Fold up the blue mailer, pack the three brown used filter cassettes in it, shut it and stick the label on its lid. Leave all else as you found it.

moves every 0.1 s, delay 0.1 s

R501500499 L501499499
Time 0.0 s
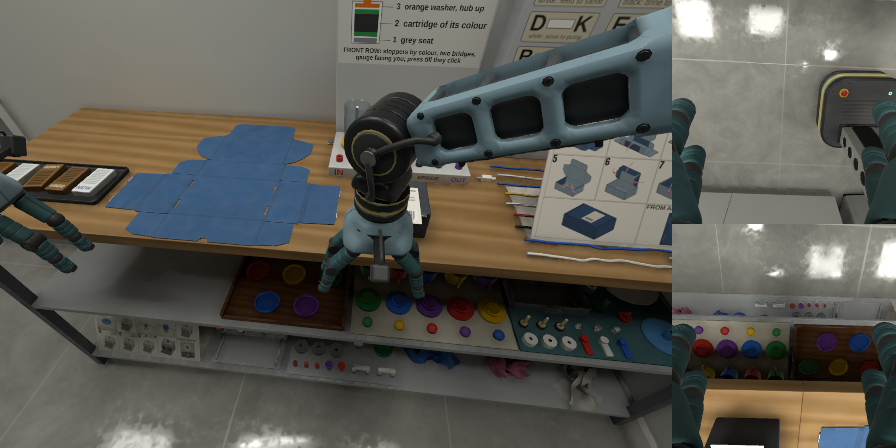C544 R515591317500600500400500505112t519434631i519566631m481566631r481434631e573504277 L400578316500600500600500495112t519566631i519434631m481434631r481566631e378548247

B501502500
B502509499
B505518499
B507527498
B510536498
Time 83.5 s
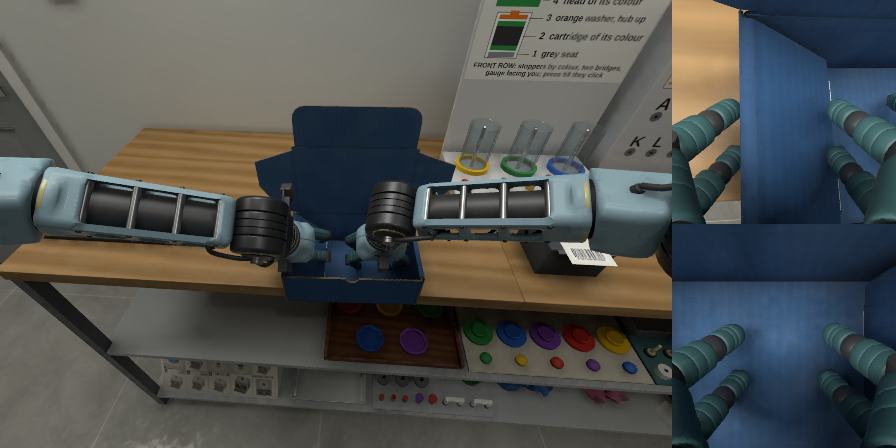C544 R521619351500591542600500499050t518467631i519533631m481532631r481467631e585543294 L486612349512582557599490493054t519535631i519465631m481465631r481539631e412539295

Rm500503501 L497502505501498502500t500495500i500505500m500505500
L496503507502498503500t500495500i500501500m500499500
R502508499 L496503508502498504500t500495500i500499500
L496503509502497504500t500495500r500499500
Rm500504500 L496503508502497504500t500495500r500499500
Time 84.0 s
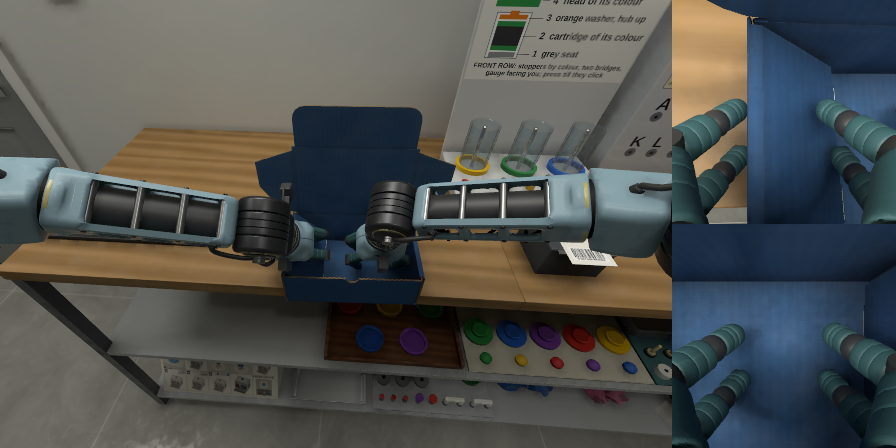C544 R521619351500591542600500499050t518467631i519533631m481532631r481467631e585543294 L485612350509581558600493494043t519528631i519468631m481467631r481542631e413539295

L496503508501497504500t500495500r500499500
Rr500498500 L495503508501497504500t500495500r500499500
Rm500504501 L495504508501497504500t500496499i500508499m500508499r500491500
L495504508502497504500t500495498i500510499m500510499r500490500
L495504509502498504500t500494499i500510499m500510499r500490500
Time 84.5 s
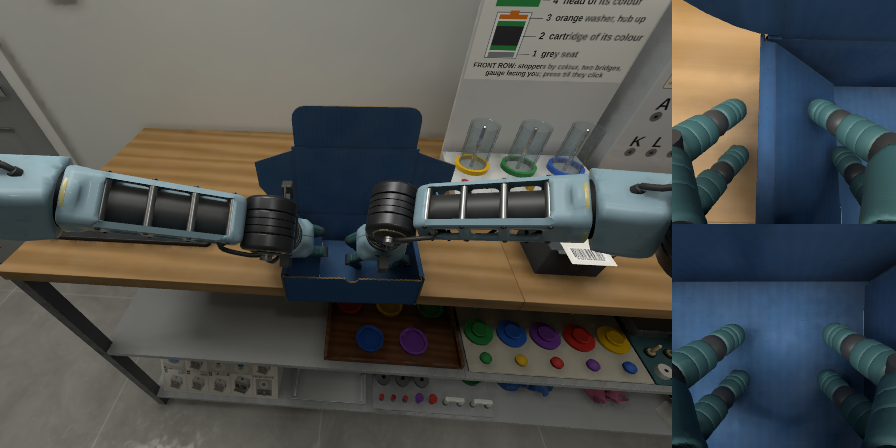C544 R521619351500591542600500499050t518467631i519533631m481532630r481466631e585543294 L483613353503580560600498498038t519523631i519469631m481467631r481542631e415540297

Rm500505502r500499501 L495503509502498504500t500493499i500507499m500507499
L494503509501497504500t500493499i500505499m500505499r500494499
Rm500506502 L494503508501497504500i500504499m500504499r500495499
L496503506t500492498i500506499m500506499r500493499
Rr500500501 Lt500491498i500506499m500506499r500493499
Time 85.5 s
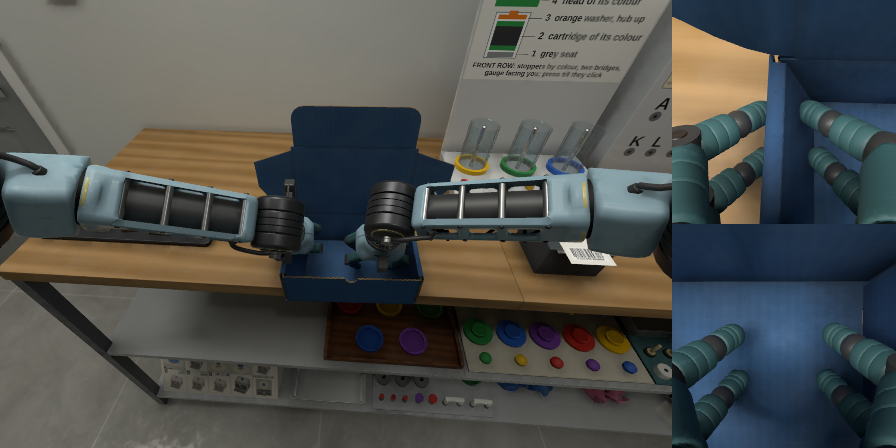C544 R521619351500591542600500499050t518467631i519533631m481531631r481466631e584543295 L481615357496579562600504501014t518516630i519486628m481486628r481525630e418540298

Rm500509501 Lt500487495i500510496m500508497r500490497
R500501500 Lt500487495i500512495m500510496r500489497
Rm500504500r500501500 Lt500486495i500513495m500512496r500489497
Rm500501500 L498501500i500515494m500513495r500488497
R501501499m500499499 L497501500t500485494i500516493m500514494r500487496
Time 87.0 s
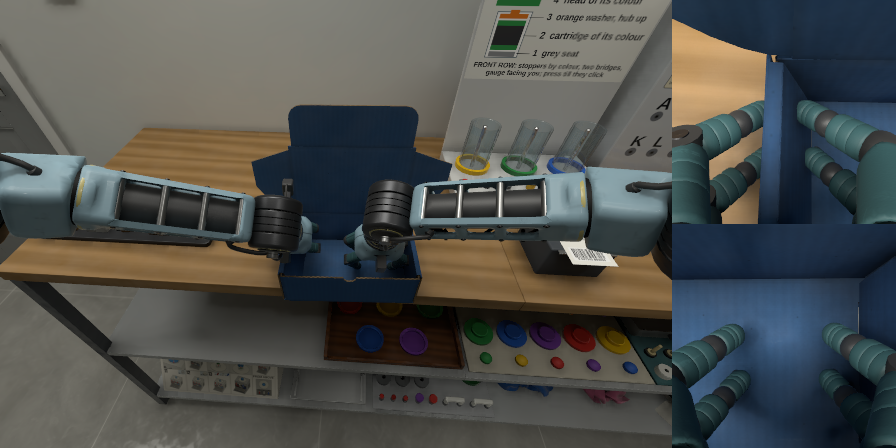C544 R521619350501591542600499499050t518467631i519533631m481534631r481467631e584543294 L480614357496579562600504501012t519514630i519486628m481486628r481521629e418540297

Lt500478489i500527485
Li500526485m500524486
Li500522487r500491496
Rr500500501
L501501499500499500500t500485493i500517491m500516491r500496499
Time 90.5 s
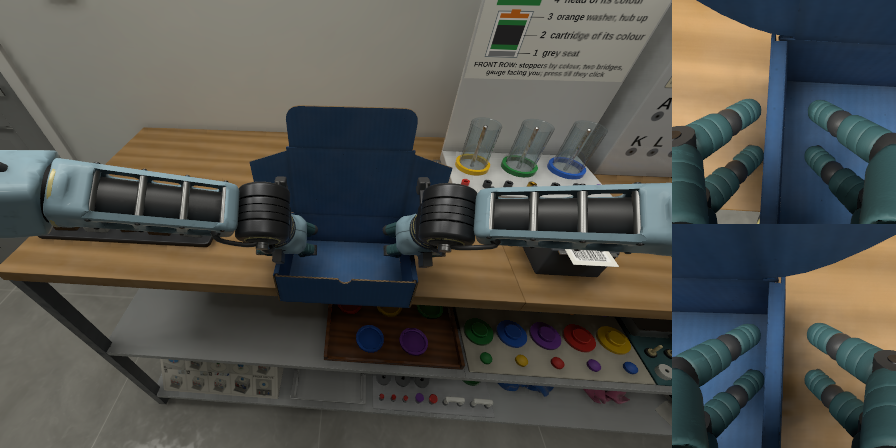C544 R537612352500584555600500500030t518477631i519523631m481523631r481477631e600540286 L480612352500584554600500500030t518523631i519477631m481477631r481523631e413539294

hold
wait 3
L499499497
R501499498
hold
L500499499
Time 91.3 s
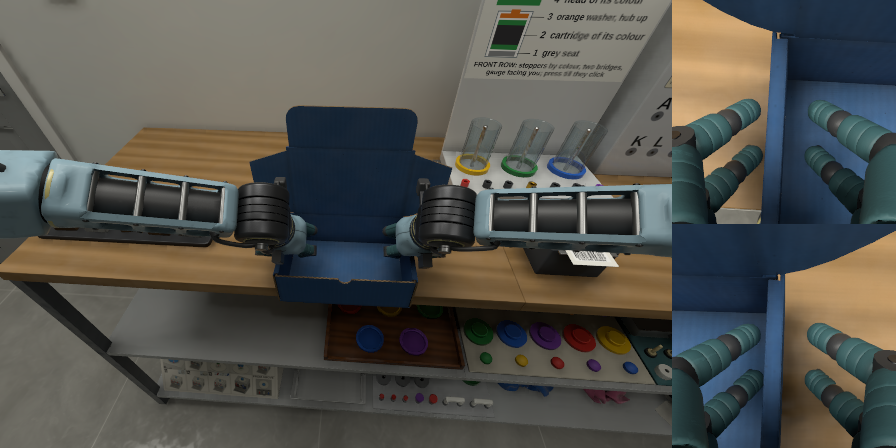C544 R537612351500584555600500500030t518477631i519523631m481523631r481477631e600540286 L479612351500584554600500500030t518523631i519477631m481477631r481523631e413538294

hold
hold
Rt500504500i500495500m500496500r500505500 Lt500495500i500505500m500505500r500495500
hold
Rt500504500m500496500r500505500 Lt500495500i500505500m500505500
Rt500504500i500495500m500496500r500502500 Lt500495500i500505500m500505500r500495500
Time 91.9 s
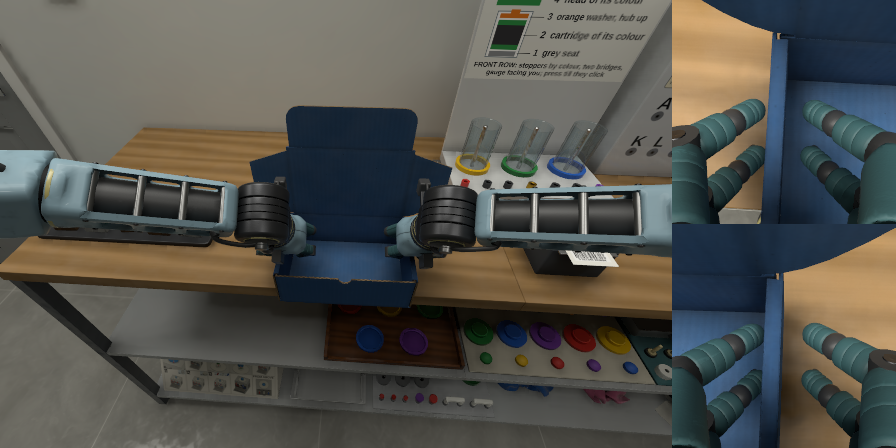C544 R537612351500584555600500500023t518481631i519519631m481520631r481481631e600540285 L479612352500584554600500500022t518519631i519481631m481480631r481520631e413538294

Rt500504500i500495500m500496500r500499500 Lt500495500i500505500m500505500
Rt500504500m500496500 Lt500495500i500505500m500505500r500495500
Rt500504500i500495500m500496500 Lt500495500i500505500m500505500r500495500
Rt500504500i500495500m500496500 Lt500495500i500505500m500505500r500495500
Rt500504500i500495500m500496500 Lt500495500i500505500m500502500r500495500
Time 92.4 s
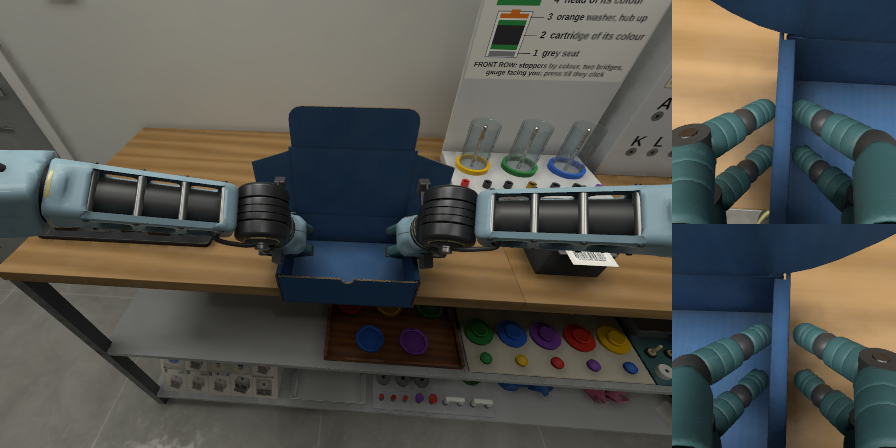C544 R537612351500584555600500500011t518486631i519513631m481515631r481480631e600540285 L479612352500584554600500500008t518512631i519487631m481487631r481513631e413538294

Rt500499500i500495500m500496500 Lt501500500i500501500m500499500r500495500
Ri500501500m500496500 Lt500498499i500502499m500502499r500499500
Ri500501500m500496501 Lt500493497i500510496m500511496r500493497
Rm500496501 Lt500488495i500517492m500518492r500487493
Rm500495500 Lt500486494i500521490m500521490r500482491
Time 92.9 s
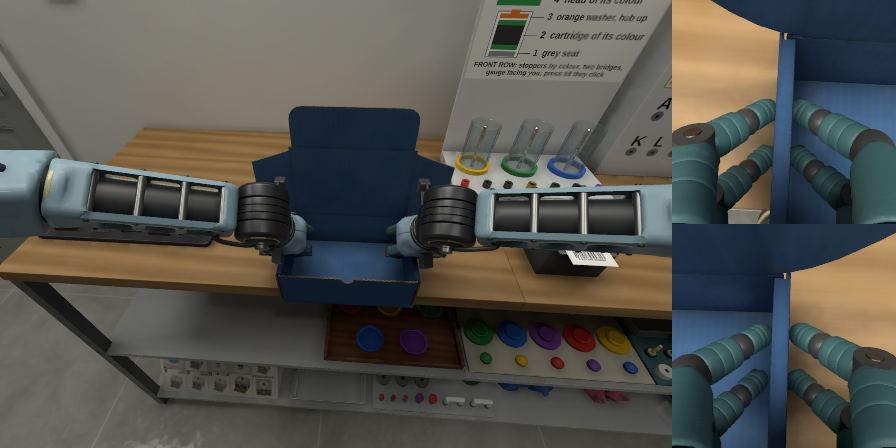C544 R537612351500584555600500500010t518485631i519511631m481509632r481480631e600540285 L479612352500584554600500500005t518510631i519490631m481488631r481509631e413538294

Rt500503499i500494498m500495498r500505499
Rt500508497i500487495m500489494r500513496 Lt500487494
Rt500513495i500481491m500482490r500519493
Rt500512495m500482490r500516493 Lr500484492
R498494497500501500500r500514494 L499493499500501500500
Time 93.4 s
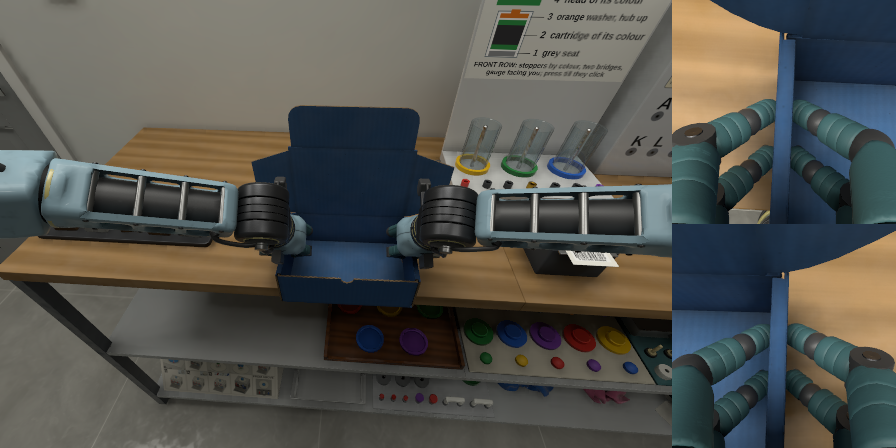C544 R538612351500584555600500500004t518487630i519508630m481507631r481486630e600540285 L479612352500584554600500500004t518510631i519490631m481489631r481509630e413538294

R495483493500503500500 L496483499500503500500e495491495
R494479491500504500500 L495479499500504500500
R495483492
L498491499
R499497498500501500500
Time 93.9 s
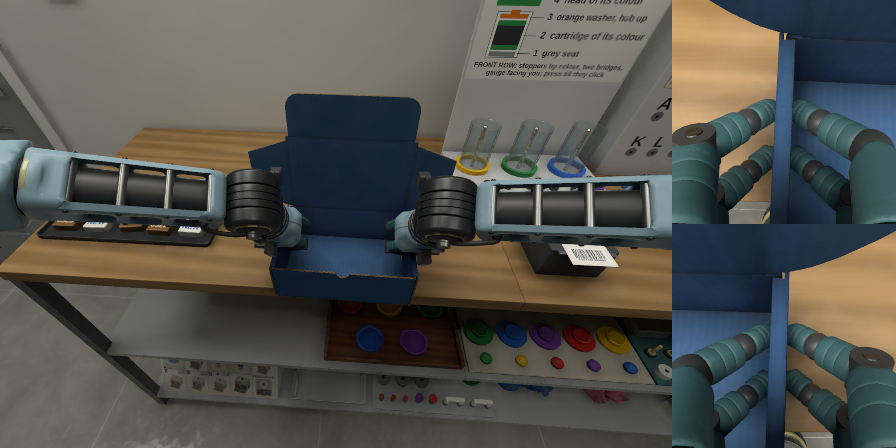C544 R536607349502584555600500497004t518488630i519508630m481506631r481486630e600538285 L478607352502584554600500497004t518510631i519490631m481489631r481509630e411536293

hold
hold
hold
B506506500
B516516500
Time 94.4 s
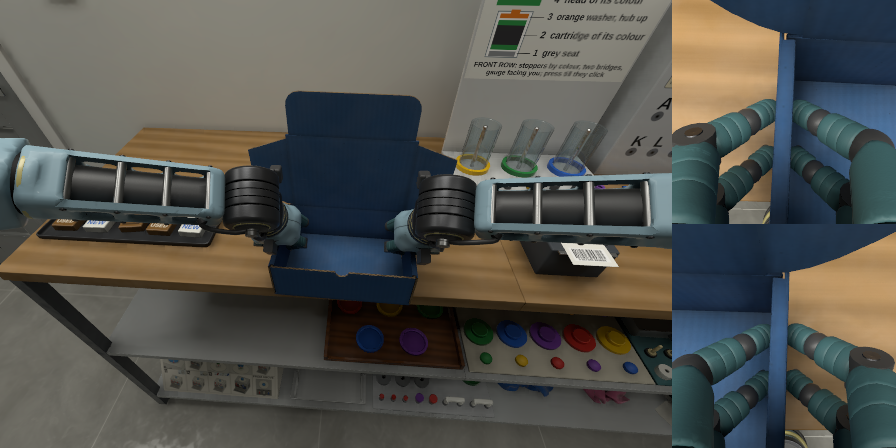C544 R536607350502584555600500496004t518488630i519508630m481506631r481486630e599538286 L478606352502584554600500496004t518510631i519490631m481489631r481509630e410536293

B527527500
B535535501
B540540502
L499500499 B541541502
R500498497 B538538501
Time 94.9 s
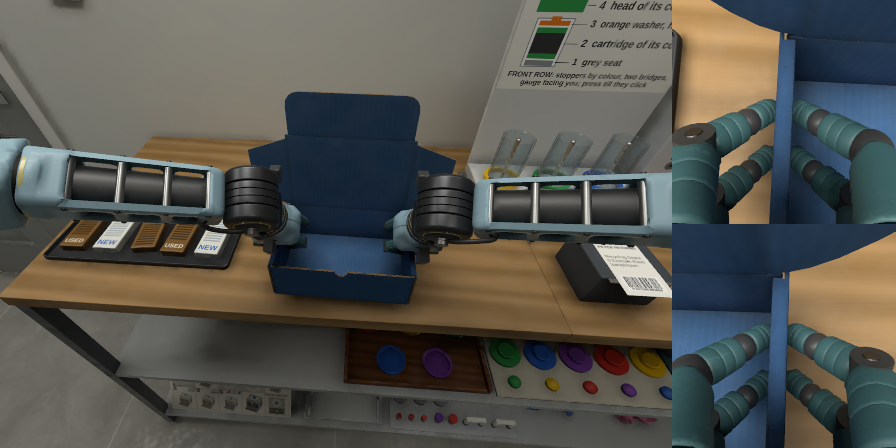C544 R536607349502584554600500496004t518488630i519508630m481506631r481486630e602538283 L478607352502584554600500496004t518510631i519490631m481489631r481509630e413536290

Rm500484491 B531531500
B522522500
B511511500
hold
hold
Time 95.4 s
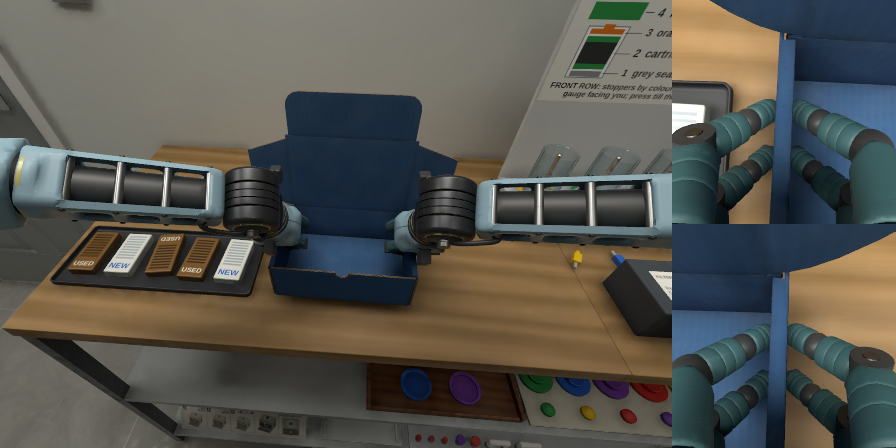C544 R537607348503584554600499496004t518488630i519508630m481507631r481486630e601537284 L479607351502584554600500496004t518510631i519490631m481489631r481509630e412535291

hold
hold
hold
hold
hold
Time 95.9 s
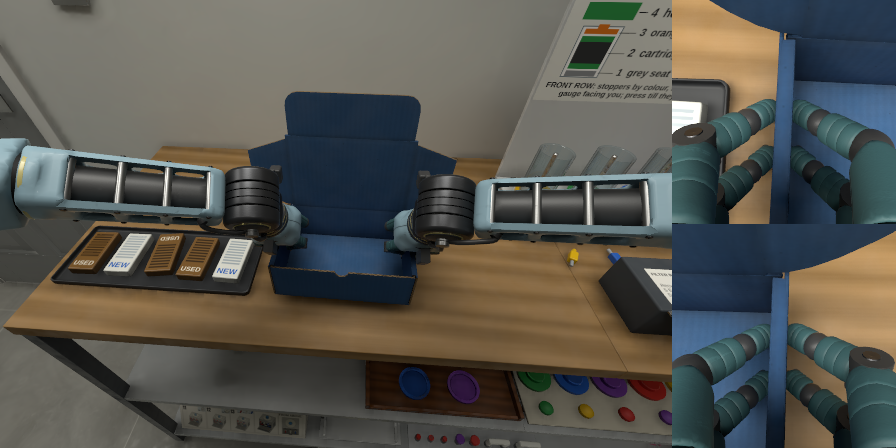C544 R536607349502584554600500496004t518488630i519508630m481507631r481486630e600538285 L478607352502584554600500496004t518510631i519490631m481489631r481509630e411536292

hold
R508503491500501500500 L509503493501501500500
R513507486 L517507489501502500500
R513513486500502500500 L517513489
R509515490 L512515492
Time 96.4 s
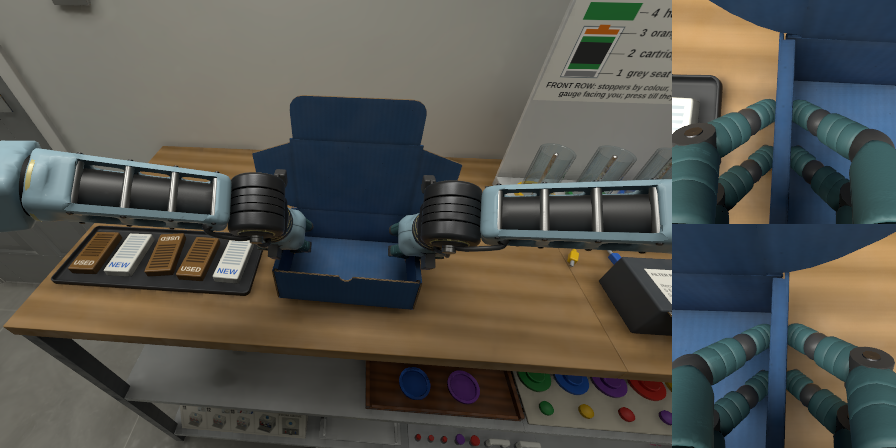C544 R539608347503584554600500495004t518488630i519508630m481507631r481486630e601538284 L481608350502584554600500495004t518510631i519490631m481488631r481509630e412536293

R503512495 L506512495
L502507497
R498502499
hold
hold
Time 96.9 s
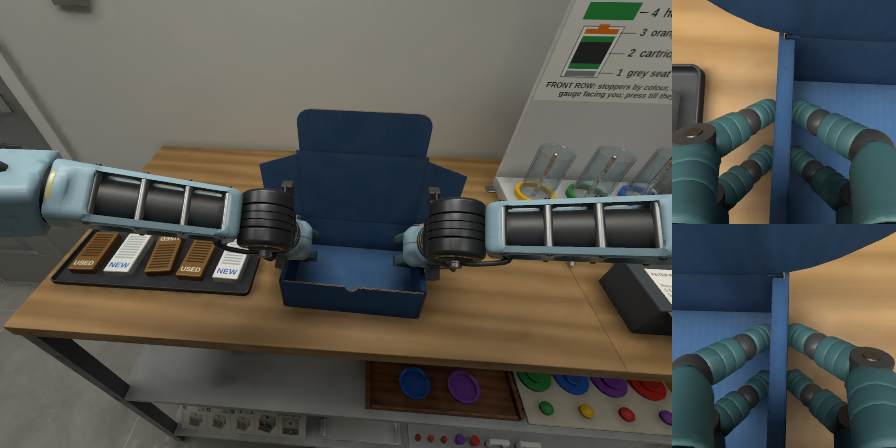C544 R540612346504584554600500494004t518488630i519508630m481507631r481487630e603540283 L483612349503584554600500495004t518510631i519490631m481488631r481509630e414538295

R499498499t500508497i500487494m500488494r500510496 L501498499t500491496i500515493m500515494r500488494
R499497499t500503499i500495498m500496498r500503499 L501497499t500497499i500505498m500505498r500496498
R499495499t500499500i500501500m500501500r500499500 L501495499t500501500i500499500m500499500r500501500
R499494499t500497500i500503500m500503500r500497500 L500493498t500503500i500497500m500497500r500503500
R499489498499500501500t500495500i500504500m500504500r500495500 L500485496498500500500t500505500i500496500m500496500r500505500
R499483496497500501500t500483500i500521499m500522499r500482500 L498475493494500500500t500517500i500484499m500484499r500518500
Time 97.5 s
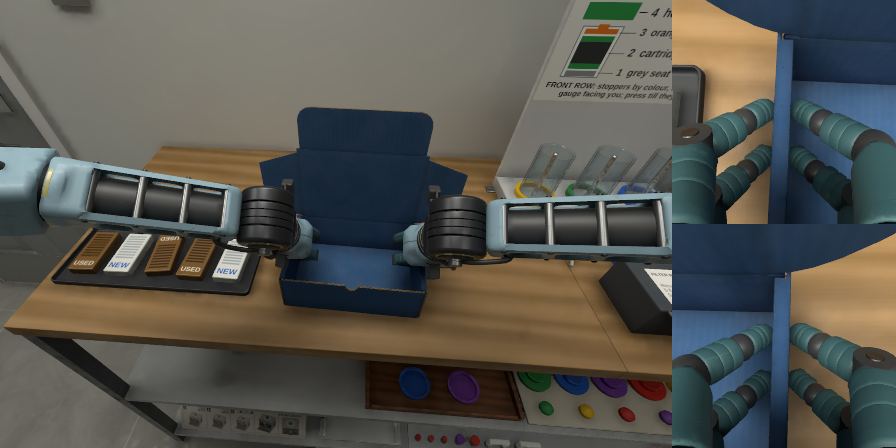C544 R540611345503584554600500494010t518485630i519511631m481510631r481484630e603540283 L483611349503584554600500495010t518512631i519486632m481485632r481511631e414537294

R500468491492500501500t500481500i500527499m500526499r500481501 L492458489489500501500t500522500i500477499m500477499r500523500
R503454485488500501500i500520500m500520500r500486501 L481447485484500501500i500482499m500484499r500519500
R516450474486499501500t500493500i500509500m500509500 L459453486484500501500i500491500m500492500
R532454465486499501500 L437468489485501501500e457496467
R547465457488499500500 L420483493487500501500e451506461
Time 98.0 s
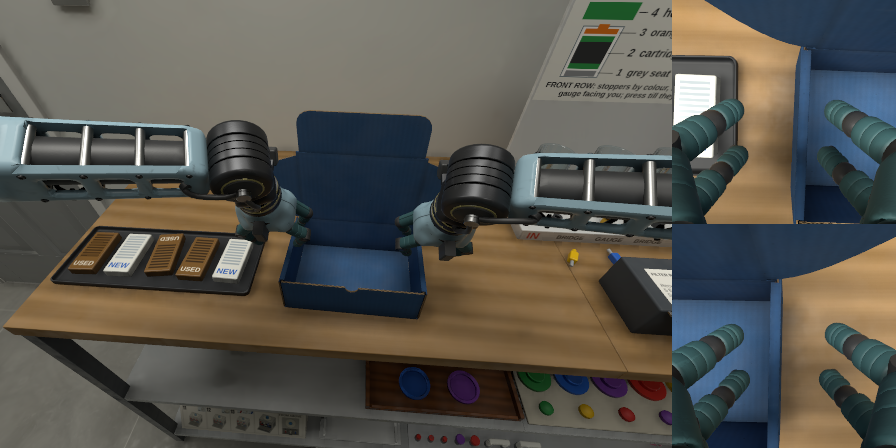C544 R542597340502590544600500494053t518466631i519535631m481534631r481466631e606535280 L475595344502591540600500495052t518534631i519466631m481466631r481533631e408532289

R556475455490500500500 L414491496486500501500e455511461
R554483458491500500500 L417496503482500502500e470512473
R547488465493500500500 L427502512478500502500e489509491
R532493477495500500500 L448516521476500502500
L467531526477500502500
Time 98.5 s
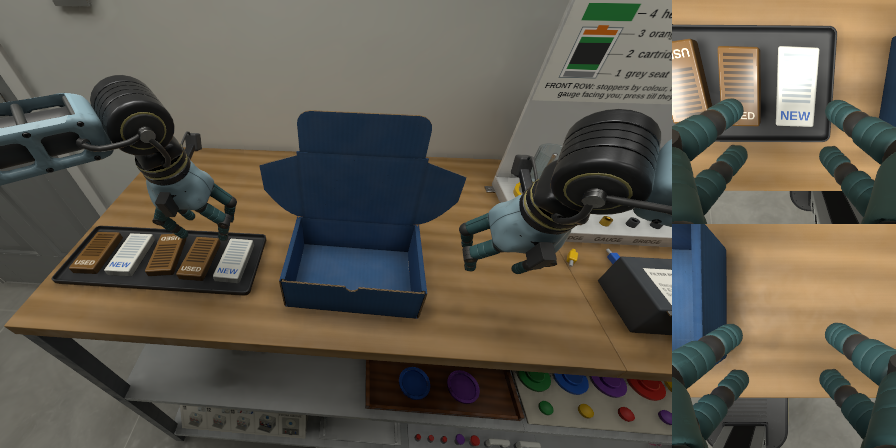C544 R562588325501594533600501495053t518465631i519535631m481534631r481466631e621535262 L444592345502598518600500494053t518535631i519465631m481465631r481534631e393535277

L476541522483500502500
R502500498 L476541515
L480530506
hold
R500499497
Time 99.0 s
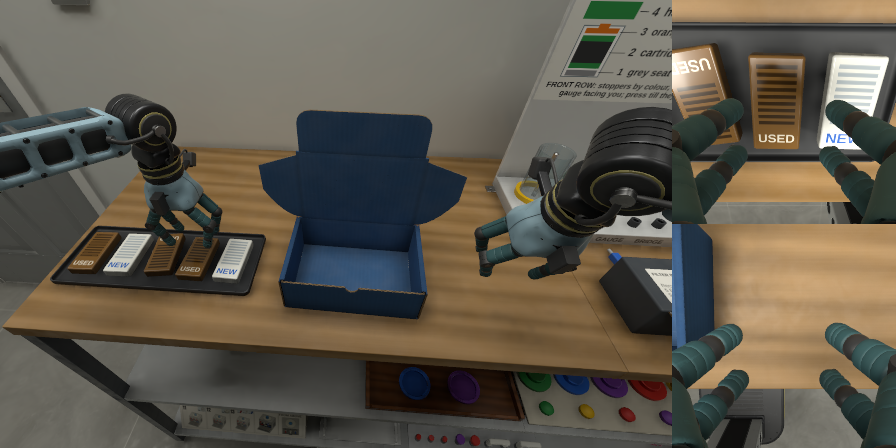C544 R565587323501595531600500495053t518465631i519535631m481534631r481466631e624537257 L434606351501600500600499494053t518535631i519465631m481465631r481534631e398539284

hold
hold
hold
L500511500
L500522501500501500500
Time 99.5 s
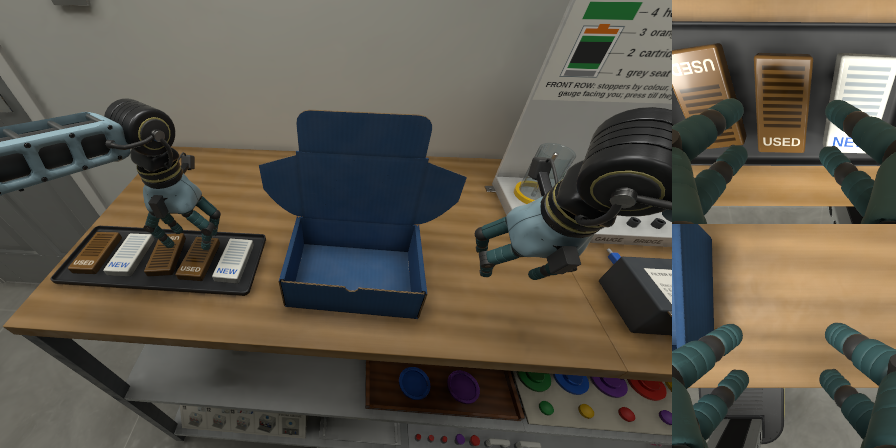C544 R565587323501595531600500495053t518465631i519535631m481534631r481466631e624537257 L433607351500600500600500494053t518535631i519465631m481465631r481534631e398540284

L500529501500502500500
L501529501
L501525500
L500520499
L500512499
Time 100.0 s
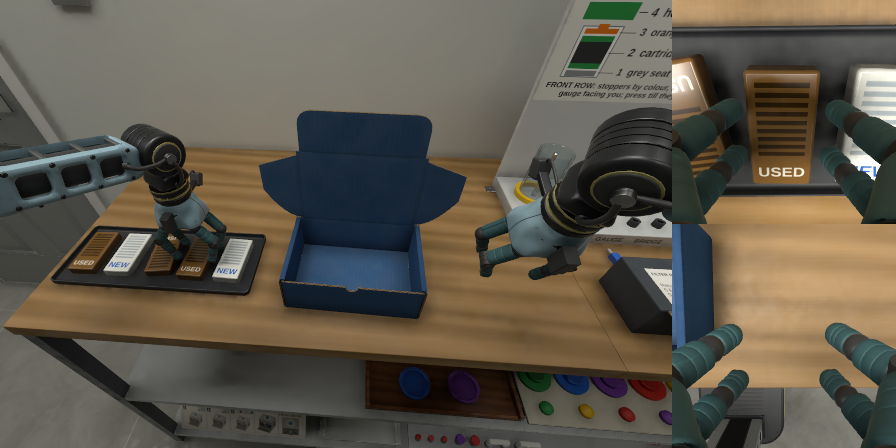C544 R565587323501595531600500495053t518465631i519535631m481534631r481466631e624537257 L433617352500600500600500492053t518535631i519465631m481465631r481534631e399544285

L500506499
hold
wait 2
Lt500495500i500505500m500505500r500495500
hold
Lt500495500i500505500m500505500
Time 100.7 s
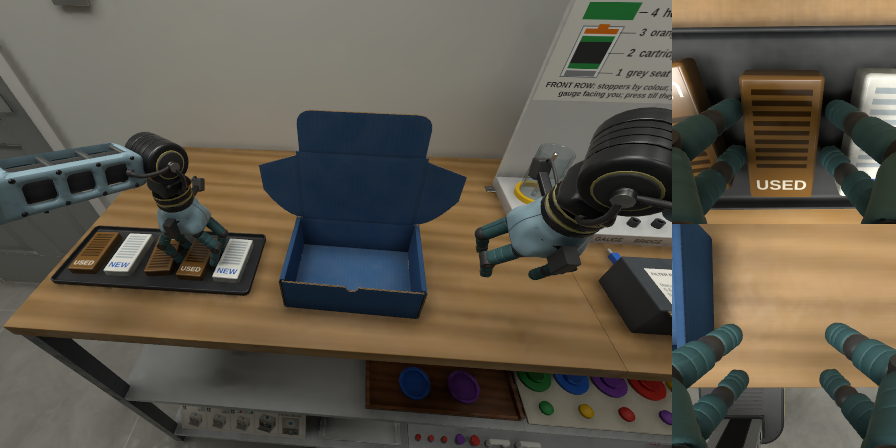C544 R565587323501595531600500495053t518465631i519535631m481534631r481466631e624537257 L433620352500600500600500492051t518534631i519466631m481466631r481534631e399545286

Lt500498500i500503499
Lt500493499i500511498m500511498r500489499
Lt500488497i500519495m500519495r500482496
L500491499t500486497i500521495m500521495r500480495
L500476498t500487497m500521495r500480495e500488498
L501456493
L503439484500501500500
